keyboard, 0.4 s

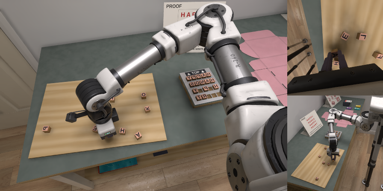R -127 557 228, 0 100 -1, -39 1 92, 19. Base. Camera 612, 0 83 56, 100 0 0

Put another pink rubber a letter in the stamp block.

> d73 r25 w36 e1 x19
